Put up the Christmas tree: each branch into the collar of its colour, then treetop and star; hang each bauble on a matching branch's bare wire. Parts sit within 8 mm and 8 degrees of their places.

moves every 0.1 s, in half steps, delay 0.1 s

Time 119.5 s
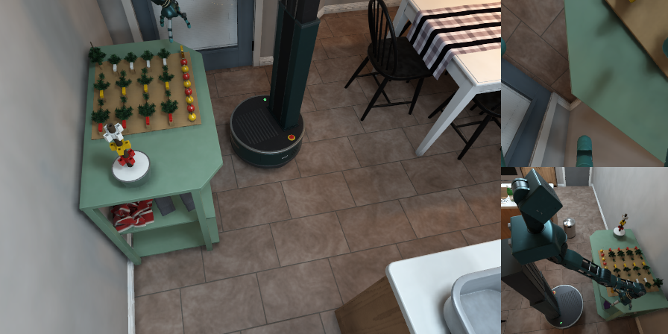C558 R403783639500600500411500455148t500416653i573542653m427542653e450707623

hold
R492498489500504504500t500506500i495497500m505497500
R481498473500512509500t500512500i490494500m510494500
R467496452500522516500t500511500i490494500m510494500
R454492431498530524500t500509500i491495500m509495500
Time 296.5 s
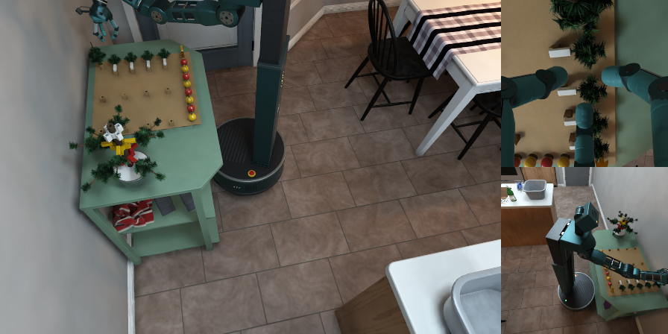C558 R330762594491599491540512591038t500473652i524514652m476514652e402729597

R500534500e500534500
R500532500e500532500
R500530500e500532500
R502534500e498536500
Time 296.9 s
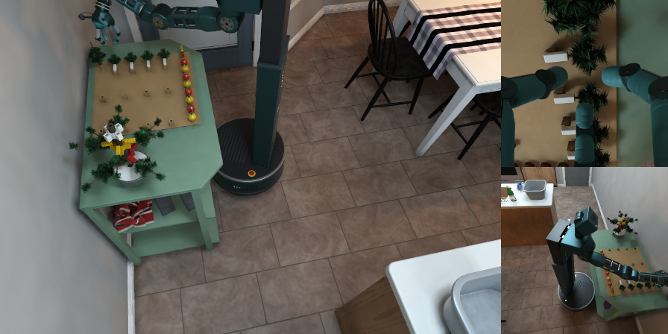C558 R330769594491599491540512591038t500473652i524514652m476514652e402737597

R502536500e498538500
R500530500e498532500
R500520500e496524500
R500508500
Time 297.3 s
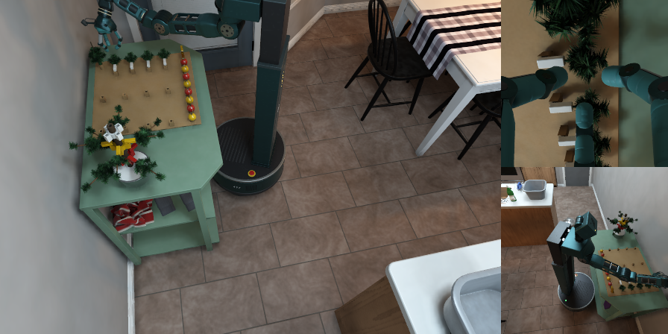C558 R330776594491599491540512591038t500473652i524514652m476514652e402744597

hold
hold
hold
hold
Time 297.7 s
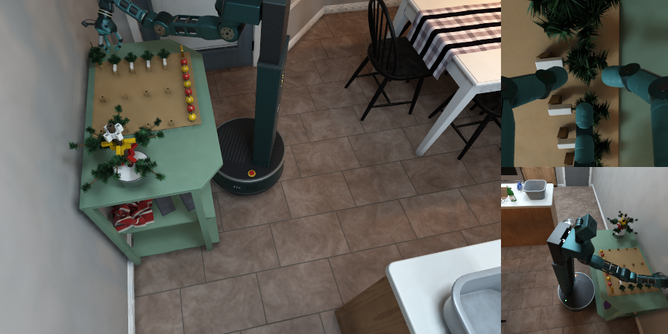C558 R331777594491599491540512591038t500473652i524514652m476514652e402746597

R498522498
R498542496
R498546496
R496540498
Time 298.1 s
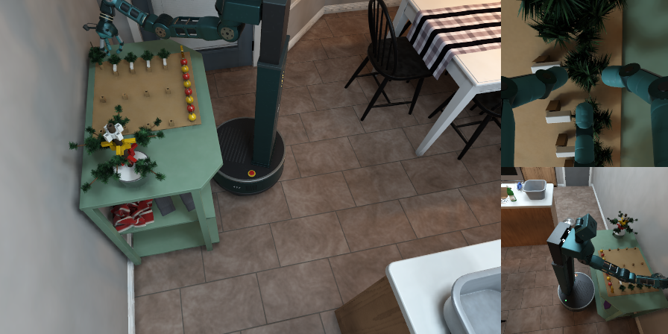C558 R330783593491599491540512591038t500473652i524514652m476514652e402748597

R496530498
R498522498
hold
R500504500
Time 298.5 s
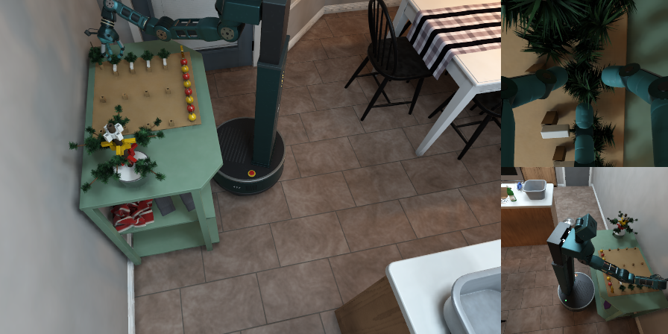C558 R330789593491599491540512591038t500473652i524514652m476514652e403751596

Rt500502500i498499500m502499500
Rt500504500i496498500m504498500
hold
R500500500t500504500i496498500m504498500
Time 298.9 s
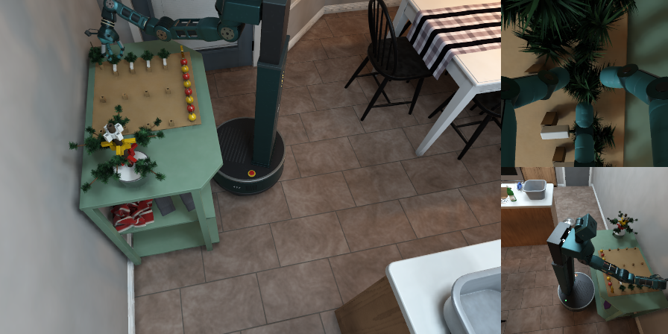C558 R330789593491599491540512591034t500476652i522513652m478513652e403752596

Rt500504500i501500500m504498500
Rt500504500m504498500
Rt500504500m504498500
Rt500504500m504498500
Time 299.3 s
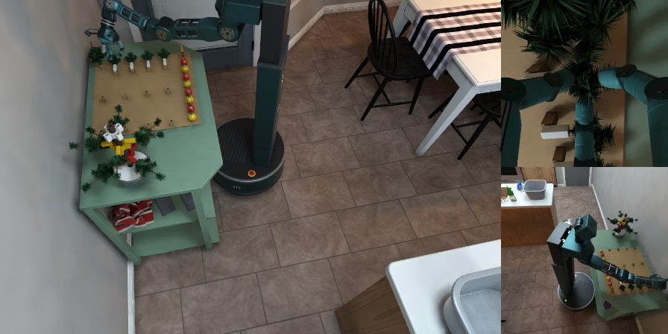C558 R330789593491599491540512591027t500480652i522513653m482510652e403752596

Rt500499500m504498500
Rt500502499i497498499m503498499
Rt500507497i490494496m508495495
Rt500510496i488493495m511494494
R500500500502502500500t500506498i495497498m506497497
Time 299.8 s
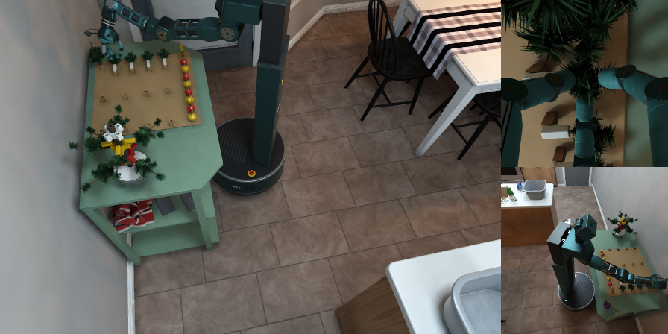C558 R330789593491599491540512591022t500481652i519511651m485509652e403752596

R500496500504502500500t500507497i496498498m507496496
R500494498506500500500t500508496i495497497m509495495
R500492496508498502500t500509496i494496497m510494495
R500490496506500502500m510494495
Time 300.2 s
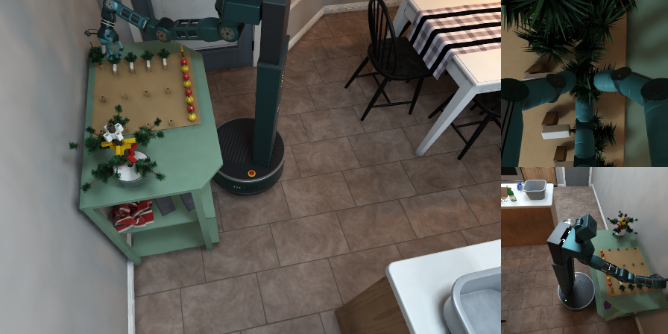C558 R330788592491599494541509591020t500482652i517510650m485509652e403752595

R500484498504500500500i493496497m510493495
R502478500t500509496
R502474500502500500500i493495497m510493494
R500470500t500510496m511493494
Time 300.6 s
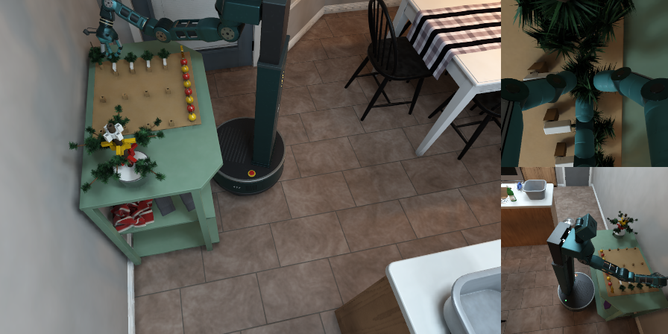C558 R330785592490599497541506591019t500482652i516510650m485509652e403751594

R500468500i492495496m511492494
R500472500i492494496m511492494
R500482500t500510495i492494495m511492493
Ri491494495m512492493
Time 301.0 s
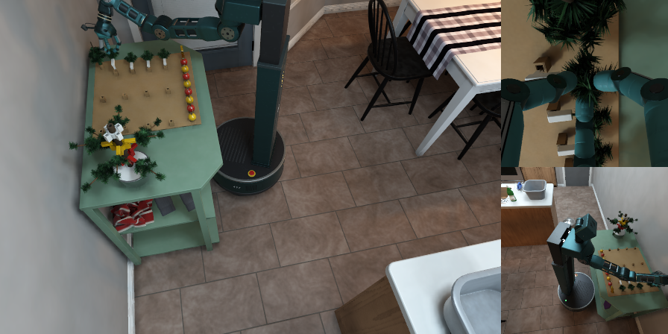C558 R330779592490599498541506591019t500483652i516510651m485509652e402748594

Ri491494495m512491493
Ri491494496m512491493
Ri492494495m512491493
R500494500i492494495m511491493e500494500
R500482500i491494495m511491493e500482500
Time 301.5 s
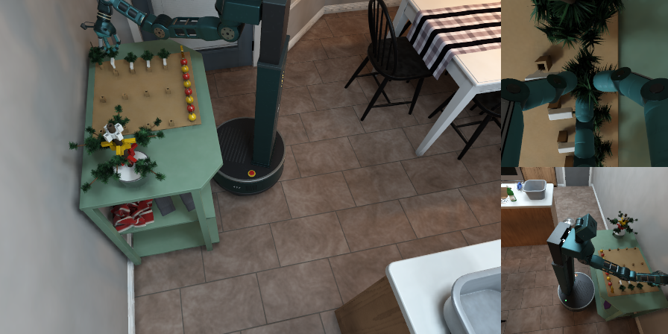C558 R330778592490599498541506591019t500483652i516509650m485508652e402747594

R500468500i492494496m511491493e500470500
R500458500i492494496m511491493e500462500
R500456500i492494496m511491493e500460500
R500460500i492494496m511491493e500462500
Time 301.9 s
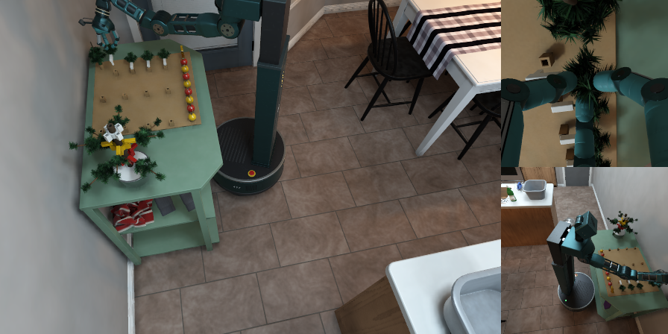C558 R330771592490599498541506591019t500483652i516509650m485508651e401741594

R500462500i491494496m511491493e500464500
R500468500t500511495i491493496m511491493e500468500
R500470500i491493495m511491493e500468500
R500468500i491493495m512490493e502468500
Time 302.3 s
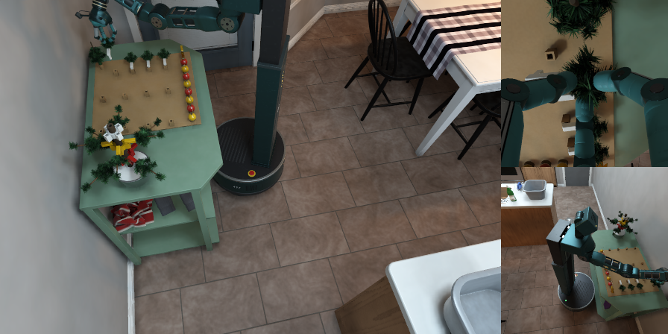C558 R330763592490599498541506591019t500483652i516509650m485508651e401733594

R500466500i491493495m512490493e500466500
R500466500i491493495m511490493e500466500
R500468500i491493495m511490493e500468500
R500468500i491493495m511490493e500468500
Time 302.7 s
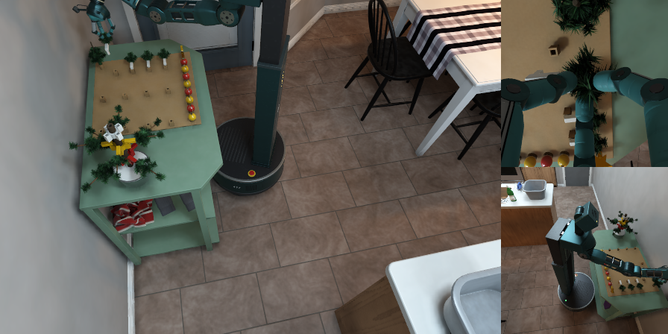C558 R330756592490599498541506591019t500483652i516509650m485508652e401726594

R500468500i491493495m511490493e500468500
R500468500i491493495m511490493e500468500
R502468500i491493495m511490493e502468500
R502462500i491493495m511490493e502462500
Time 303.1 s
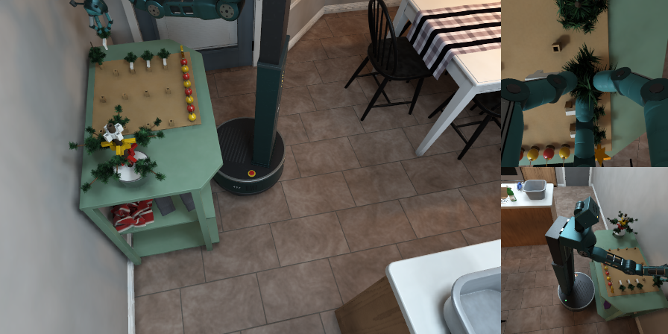C558 R330749592490599498541506591019t500483652i516509650m485508651e401719594

R500458500i491493495m511490493e500458500
R500460500i491493495m511490493e500460500
R500466500i491493495m511490493e500464500
R500474500i491493495m511490493e502470500
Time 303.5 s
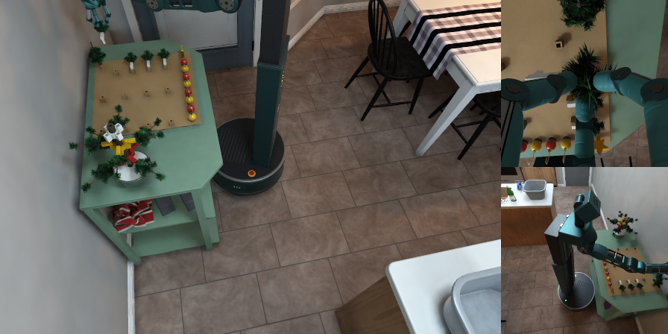C558 R330740592490599498541506591019t500483652i516509650m485508651e401710594

R500488500i491493495m511490493
Ri491493495m511490493
Ri491492495m511489493
Ri491492495m511489493
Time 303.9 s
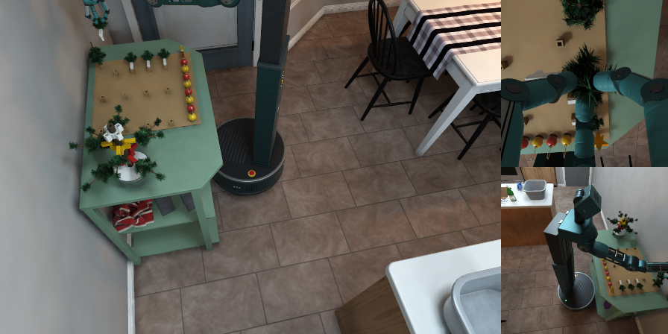C558 R330737592490599498541506591019t500483652i516509650m485508651e402706594

Ri492492495m511489493
Ri492492495m511489493
R498498488502490504500i492492495m511489493
R492500474504478508500i492492495m510489493
R487502454506462514500i492492495m510489493
